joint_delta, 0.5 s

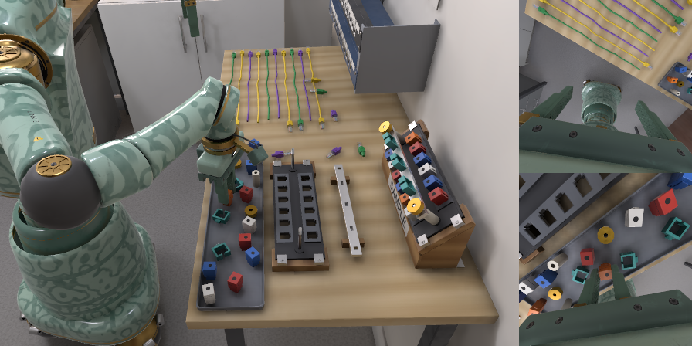R joints 96 76 -88 120 117 -103 -67, 437 -362 35, -1 0 -100, -60 -80 1, 22. L joints 136 21 -99 101 -94 105 -136, 457 48 228, 0 0 -100, 0 -100 0, 110. Torso joints 207. Camera 360 -968 625, 18 72 -67, 96 -27 -4

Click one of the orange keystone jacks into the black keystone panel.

R519501508502531472518479
